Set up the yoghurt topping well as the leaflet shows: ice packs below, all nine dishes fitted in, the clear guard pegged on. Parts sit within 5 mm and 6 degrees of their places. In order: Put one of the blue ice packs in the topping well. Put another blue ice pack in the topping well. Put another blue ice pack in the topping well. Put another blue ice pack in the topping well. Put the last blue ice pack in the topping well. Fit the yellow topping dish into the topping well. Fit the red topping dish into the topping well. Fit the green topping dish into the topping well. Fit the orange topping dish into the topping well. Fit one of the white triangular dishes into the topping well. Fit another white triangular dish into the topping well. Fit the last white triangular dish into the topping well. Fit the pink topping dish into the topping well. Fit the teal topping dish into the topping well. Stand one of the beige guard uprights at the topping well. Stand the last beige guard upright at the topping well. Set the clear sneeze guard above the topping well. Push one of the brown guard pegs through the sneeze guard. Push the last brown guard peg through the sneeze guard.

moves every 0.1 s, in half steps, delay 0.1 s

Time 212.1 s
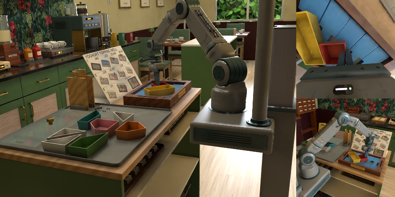C516 R510603689503600493461508592013e547499630

hold
R500488500
R499468498
R492452481
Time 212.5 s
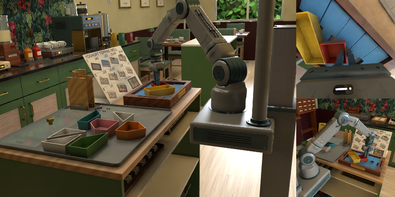C516 R510600689503600493461508592013e547498629

R480450454
R468464426
R461484408
R459498400
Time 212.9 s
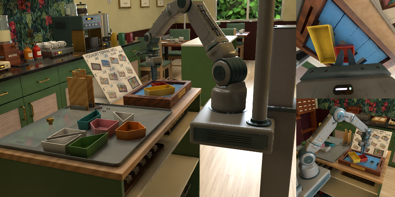C516 R504593675503600493461507592013e547490619

R458500398
R458502398
R459502400
R459502400
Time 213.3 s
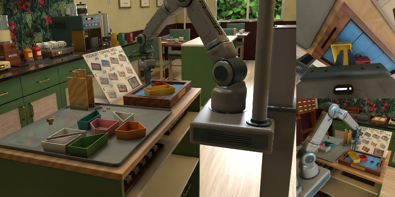C516 R494593653503600493461507592013e545484608

R458502398
R458504398497500499500
R459504400
R459504400
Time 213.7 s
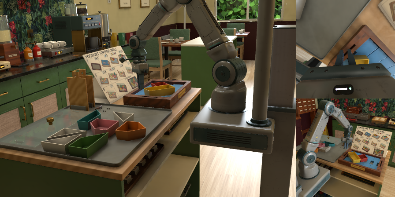C516 R485594631503600492461508592013e542482599

R458504398
R459504400
R459504400
R459504400
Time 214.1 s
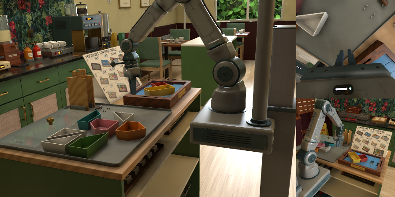C516 R476595609503600492461508592013e538481591

R457506401
R457506401
R459506400
R459504400
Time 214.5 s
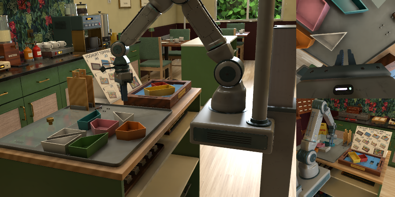C516 R467596587503600492461508592013e532483584

R459504400
R459506400
R457506401
R457506401
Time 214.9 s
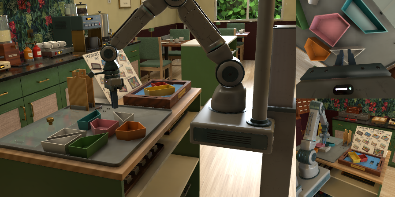C516 R457598565503600492461508592013e525487576

R458504398
R458504398499502498500
R459506400
R457506401498500501500
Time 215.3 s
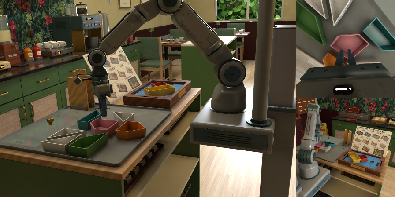C516 R448599543504600492462509592013e517493566

R459506400
R461506403
R463506413
R473510435
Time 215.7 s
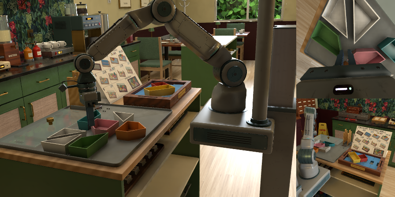C516 R439600522504600491462509592013e510502555

R486518464
R494518488
R498510496
hold
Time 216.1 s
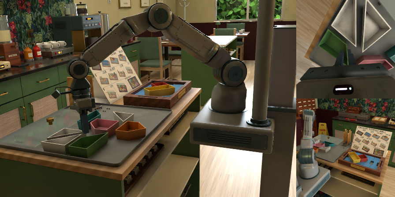C516 R437603517503600491462509592013e507506552

hold
hold
R498518501
R498536501
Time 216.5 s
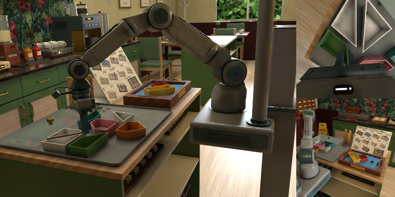C516 R437604517503600491462510592013e507506552

R500540500
R500530500
R501516502
R501508502
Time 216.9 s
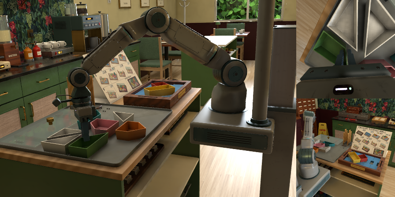C516 R437611517503600491462510592013e505509552

hold
hold
R500498500500500500487
hold
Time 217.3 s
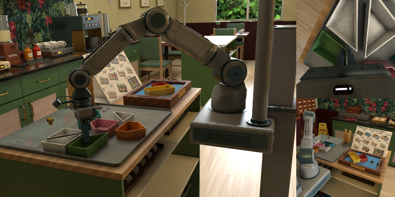C516 R437611517503600491462510592009e505509552

hold
hold
R500496500
R500476500
R501452502
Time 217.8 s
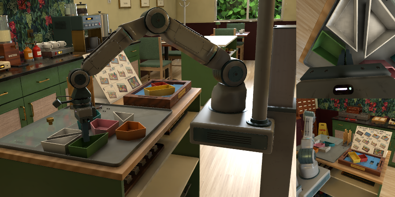C516 R437611517503600491462509592003e505508552

R505426513498498501500
R507416530498496501500
R517440563500492500500
R527474594499486498500
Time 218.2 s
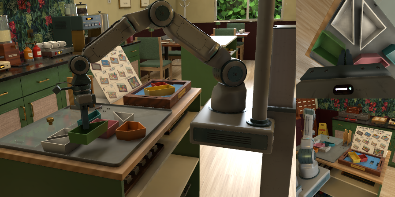C516 R438595522503600491460510591003e512499557

R532492608499486498500
R532494608500486500500
R532494605500486500500
R531494606501486497500
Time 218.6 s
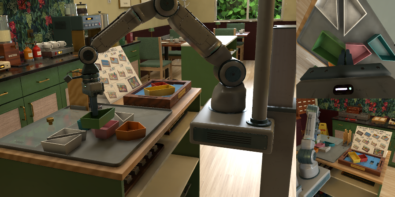C516 R445593544504600491450510586003e518492570

R530494609501486497500
R532494608500484500500e529480542
R533494607500484500500
R531492606500486500500
